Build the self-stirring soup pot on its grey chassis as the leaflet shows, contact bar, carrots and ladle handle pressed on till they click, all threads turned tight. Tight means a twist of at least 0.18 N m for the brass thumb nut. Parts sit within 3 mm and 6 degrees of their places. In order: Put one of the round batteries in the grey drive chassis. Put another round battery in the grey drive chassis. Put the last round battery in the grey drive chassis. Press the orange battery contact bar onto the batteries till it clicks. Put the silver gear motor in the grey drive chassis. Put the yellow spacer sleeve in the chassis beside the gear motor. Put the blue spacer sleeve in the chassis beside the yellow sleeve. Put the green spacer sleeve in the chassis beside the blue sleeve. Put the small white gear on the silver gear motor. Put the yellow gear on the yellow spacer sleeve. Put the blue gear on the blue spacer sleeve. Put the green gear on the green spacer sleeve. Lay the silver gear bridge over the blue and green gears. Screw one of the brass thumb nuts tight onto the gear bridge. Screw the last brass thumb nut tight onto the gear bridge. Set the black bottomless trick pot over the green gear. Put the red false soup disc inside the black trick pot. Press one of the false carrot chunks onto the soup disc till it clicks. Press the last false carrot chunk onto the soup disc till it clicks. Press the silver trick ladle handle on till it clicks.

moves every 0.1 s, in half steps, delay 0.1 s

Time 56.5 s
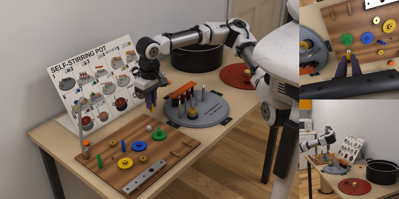C534 R494674505499600500432500427013e573623545

R588500579e610516517
R586500580e610518511
R585502579e606520504
R582508573e600522498
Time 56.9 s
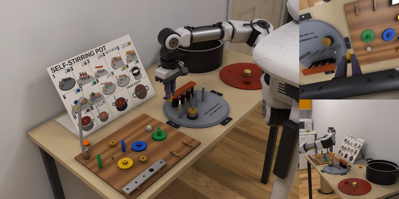C534 R512674521499600500432500427013e596626549

R572514566e588522494
R550520544e558520496
R527524524e533518499
R509516508e511508500
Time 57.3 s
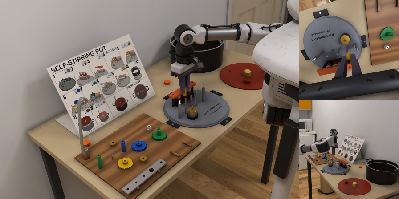C534 R525677533500600500432500427013e613631548

hold
hold
R500506500
R500514500
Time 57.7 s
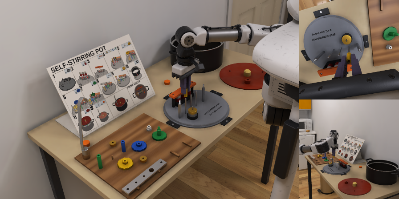C534 R526678533500600501432500427013e614632548

R500522500
R500528500
R500544500
R500560500
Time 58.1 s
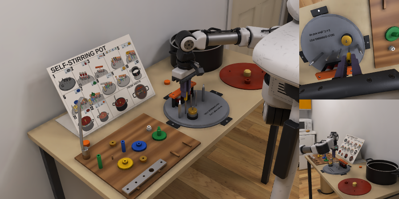C534 R526683533500600500432500427013e615634549

R499568501e503532506
R500568500e501530504
R500552500e503520503
R500534500
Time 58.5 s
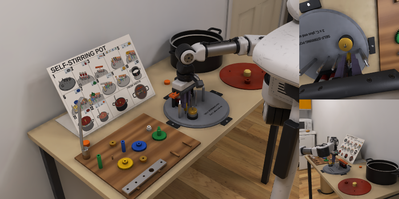C534 R526697533500600500432500427013e615640550

R500516500
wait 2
R500502500500500500510
R500502500500500500509
hold
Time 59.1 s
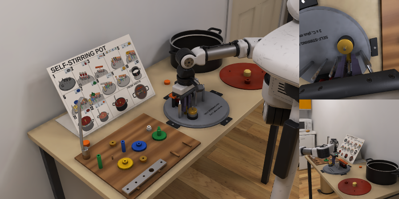C534 R526700534500600501432500427013e615642550

hold
hold
hold
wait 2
R499484501
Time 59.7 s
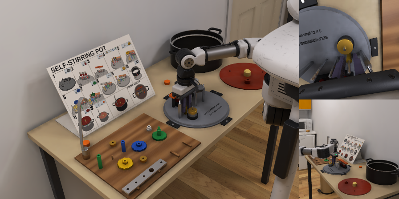C534 R526700534500600500432500427022e615642550

R497468506
R483450523
R466440537500500500506
R451442535500506500500e452466503
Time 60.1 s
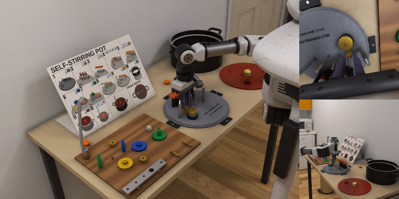C534 R525696534500600501432500427022e614640550

R442452516500512500500
R436470479500522500500
R432486444500532500500
R431498422500538500500e421476497
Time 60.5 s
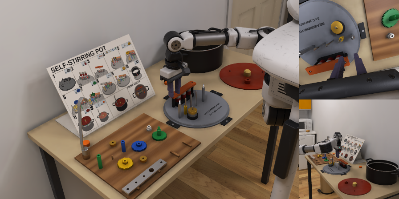C534 R513684538500600500426500433028e603634551

R432500415500540500500e417474493
R432500412500540500500e415476489
R429500412499540501500e411482485
R431502414500540500500e407482478
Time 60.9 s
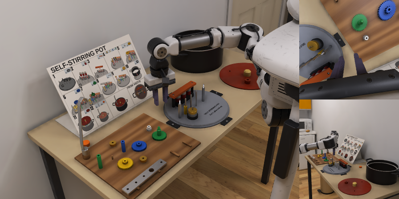C534 R499684521500600501410500456028e585629549

R431500414500540500500e408482473
R432498412500540500500e407482466
R431500414499540501500e411486462
R431502414500540503500e411488456
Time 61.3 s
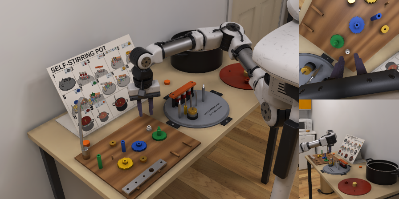C534 R485684503501600501401501483028e566625544

R432508415500540500500e414494453
R438516421500538500500e419500453
R446526432500532500500e432506458
R463528455500522503500
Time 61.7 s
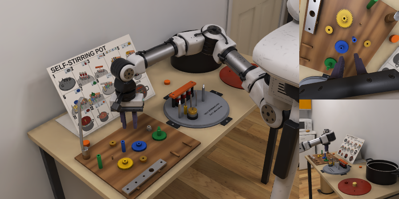C534 R471685486501600500401501511028e547624534

R480526475500512503500
R494516492
hold
R500500500500500500500
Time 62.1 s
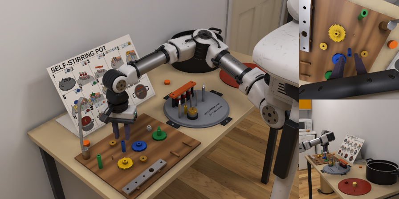C534 R466690479500600500402500522028e541626530

hold
R500502500
R499516501
R499532501499500499500
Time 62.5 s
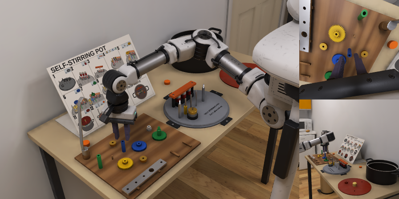C534 R466690479500600500402500522028e541626530

R497540500
R500538500
R500524500
hold
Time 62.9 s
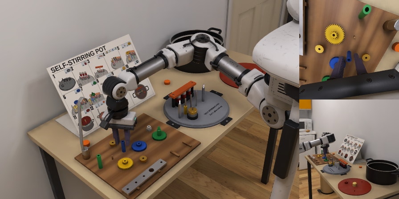C534 R465697479501600500403501522028e540630531

hold
R500500500500500500479
hold
hold
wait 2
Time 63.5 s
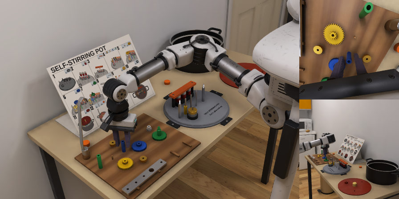C534 R465699479501600500403501522025e539631531

hold
hold
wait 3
R500486500e503486497
R500470500
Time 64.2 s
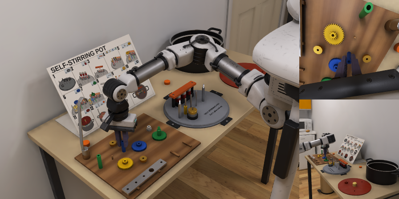C534 R466699479501600500403501522012e539631531

R503446503
R511432508500502500500
R531432528
R552446547500504500500e561482535
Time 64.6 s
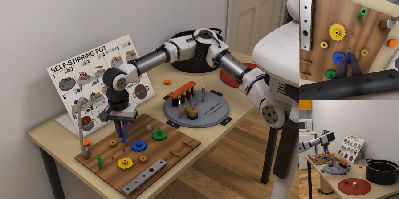C534 R467687481500600500403500523012e542626531

R568456562500506500500e576500548
R575458569500506500500
R578460572500506500500
R581464572500506497500
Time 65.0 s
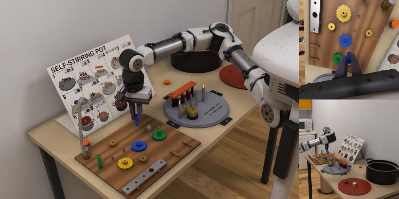C534 R481678494499600500404499526012e557624539

R582472573500506497500e600490530
R584480575500506500500e603492524
R585486576500506500500e609500521
R585492576500506500500e606508515
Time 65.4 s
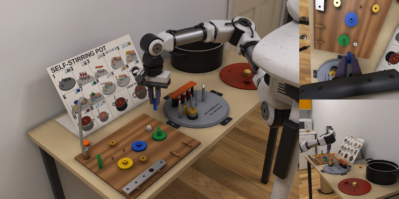C534 R498672509499600500405499531012e578622546

R584498578500506497500e603512510
R585500576501506499500e603516504
R585500576501506499500e602518500
R585500576500506500500e602506488
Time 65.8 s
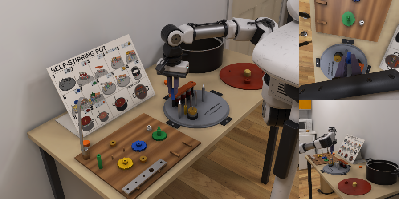C534 R515672525500600500406500535012e600624548

R579508571499506499500e592498481
R568516562501506499500
R544520541501504499500
R524522521
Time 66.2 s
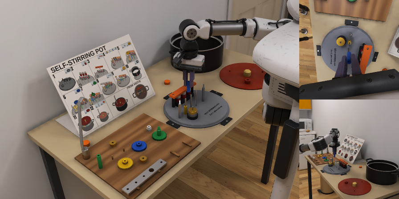C534 R530674538500600500408500539012e619626545

R509516508
hold
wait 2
R499504499
R499512499
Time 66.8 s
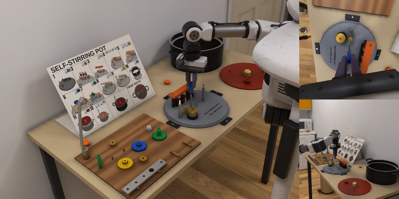C534 R532676540500600500408500539012e622628545

R499522499
R500528500
R500544500
R500560500
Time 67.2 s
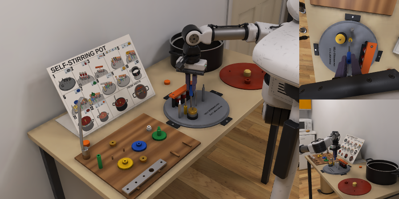C534 R532680540500600500408500539012e622630546

R500570500e503528506
R500568500
R500552500
R500534500
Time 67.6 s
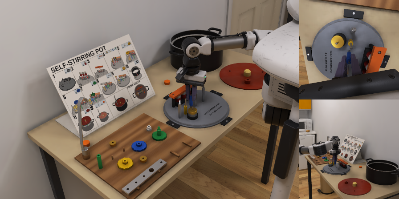C534 R532693540500600500408500539012e622636547

R500516500
hold
hold
R500500500500500500510
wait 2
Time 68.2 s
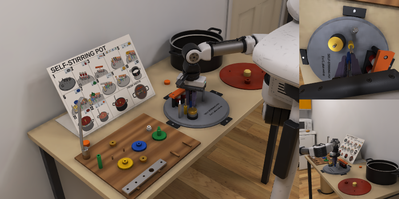C534 R532698540500600500408500539012e622638547

hold
hold
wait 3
R500488500500500500506
R500470500
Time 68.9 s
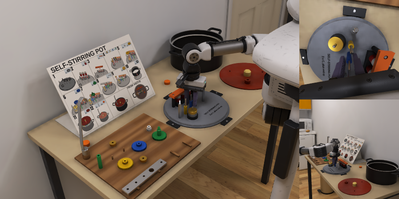C534 R532698540500600500408500539022e622638547

R500442500
R499424499e499460493
R487424487500496500500e484458496
R472438472500490500500e467466501
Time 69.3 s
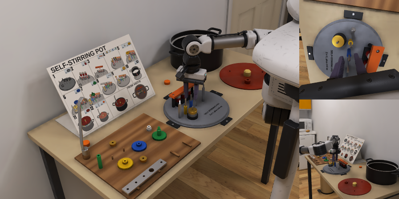C534 R532687540500600500408500539028e622633546

R449466452500482500500e442480510
R431486436500476500500e418486514
R421498427500472500500e404490514
R418500424500472500500e397492510
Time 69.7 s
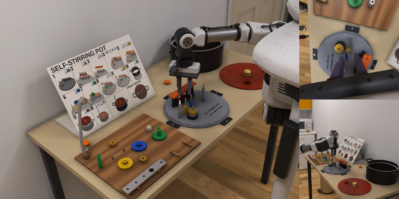C534 R522679531500600501404500528028e611628548

R418500424500470500500e394494504
R416500422500470500500e394494499
R419500422499472501500e394494490
R419500422499472501500
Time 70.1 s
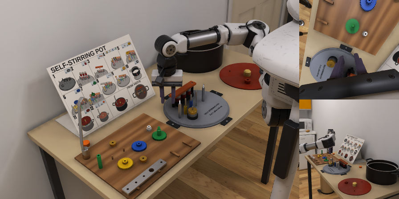C534 R506679515501600501400500507028e589627549

R418502424499472501500
R416502422500470500500
R419500422500470500500e395500463
R419500422500472500500e401498458
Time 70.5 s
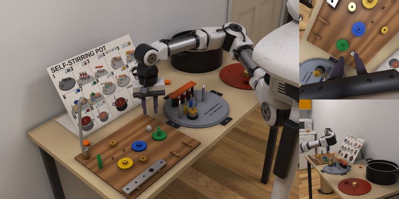C534 R489679499500600500401500487028e567627545

R418500424500472503500e404502452
R418502424500472503500e407506446
R418502424500472500500e409508441
R419500422500472500500e411510434
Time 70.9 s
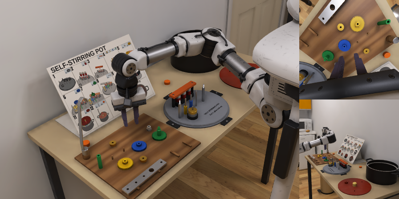C534 R472679483500600500406500467028e546627535

R419502422499470501500e418510429
R421508427500472503500e423514427
R429526435500476503500e436518434
R443544446501480501500
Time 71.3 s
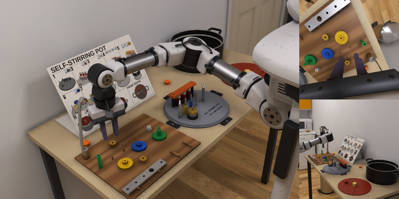C534 R456679467500600500414500448028e529629520

R465546468500486500500
R482536484
R494518497
hold
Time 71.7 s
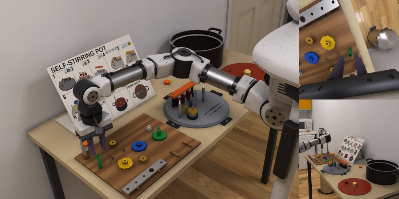C534 R447688459501600500420501440028e521634511

R500500503
hold
hold
hold
R499516499
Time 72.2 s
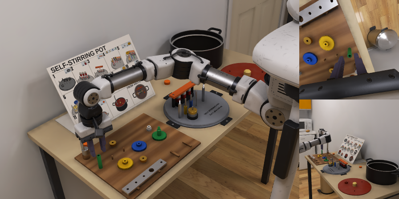C534 R447688459500600500420500440028e521635512

R497532500
R497542500499500501500
R500538500
R500524500
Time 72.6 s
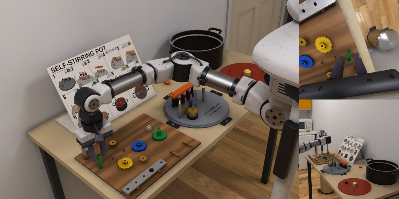C534 R447695459500600500420500440028e520638512

hold
hold
R500498500500500500479
hold
hold
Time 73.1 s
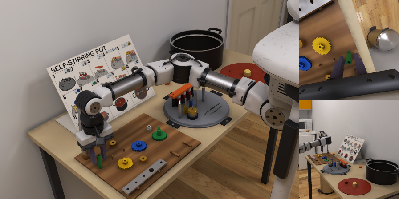C534 R447697459499600500420499440028e520640513

hold
hold
hold
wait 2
R500488500
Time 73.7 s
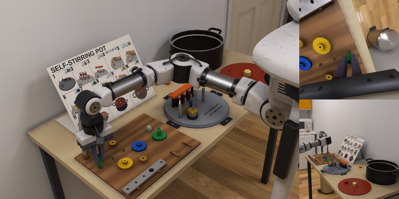C534 R447697459499600500420499440012e520640513

R501470501e504476499
R503446503
R510430510500502500500
R530434527500510500500
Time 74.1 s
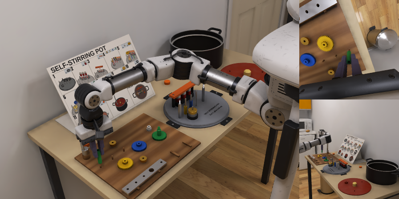C534 R447689459499600500420499440012e521636512

R552446549501518499500
R568456565501522499500e564468564
R574456571500524500500e576464568
R578460575499526499500e581472566
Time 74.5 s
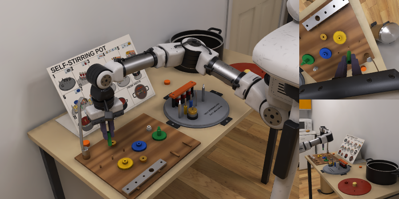C534 R458678470499600501413499450012e530629521

R579464576499526499500e585478562
R581474578500526497500e589482558
R584480578501526499500e593484554
R585486579501528499500e599490551
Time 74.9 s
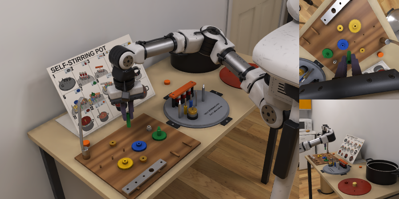C534 R474671486499600500406499467012e547624534

R584492580499528499500e602494545
R584498580499528499500e605500539
R584500580499528499500e606502532
R585500579500528497500e606504527
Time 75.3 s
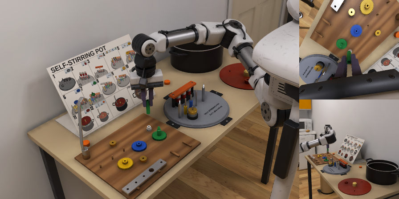C534 R491670502499600500401499486012e568623544

R584500578501526499500e608504520
R584500578500526500500e606508513
R584500580500528500500e607508505
R584500580499528499500e605510500
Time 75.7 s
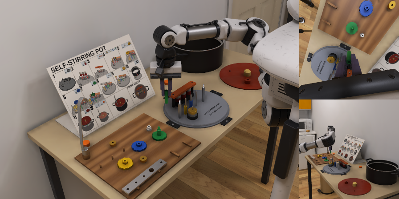C534 R508670518499600500400499506012e591624548

R584500578500528497500e602510494
R584500578501526499500e596512489
R582502579501526499500e593510483
R577508573500526500500e582510480
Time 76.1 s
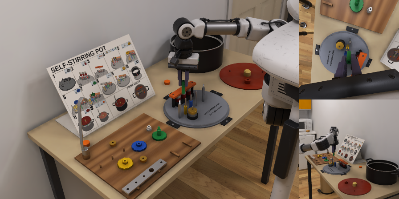C534 R526670535500600500403500525012e612626547

R567514564500522500500
R545520542501514499500
R524522524501508499500
R509516508
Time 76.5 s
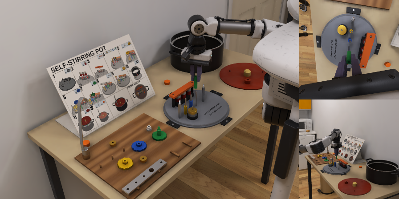C534 R537673546500600500407500538012e627629544

hold
hold
hold
R499506499
R499512499
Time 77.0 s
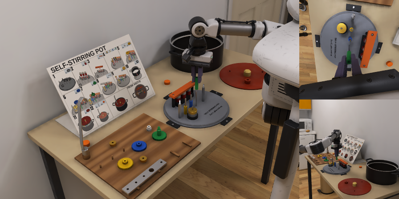C534 R538674547500600501408500539012e628630544

R499520499
R500528500
R500546500
R500560500
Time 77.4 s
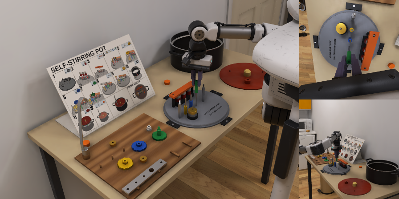C534 R538679547500600501408500539012e628632544

R500568500e504530504
R500568500e506526503
R500554500
R500534500
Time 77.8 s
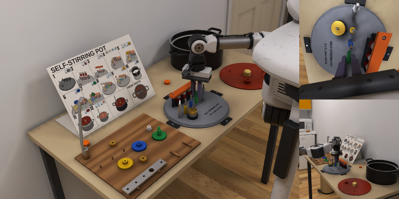C534 R538693546500600500408500539012e628638545

R500516500
hold
hold
R500502500500500500510
hold
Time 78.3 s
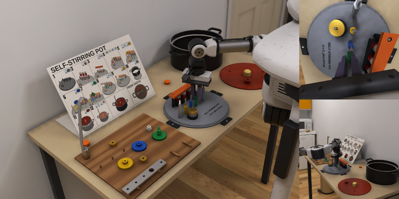C534 R538696547500600501408500539012e629641545

hold
hold
hold
hold
R501484501500500500509
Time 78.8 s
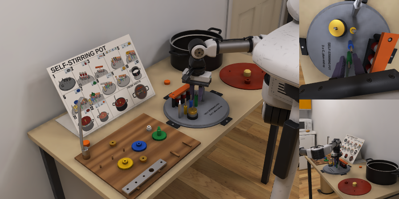C534 R538696546500600501408500539022e629641545

R501466501
R500440500
R494424497
R479432484500494500500e476460501
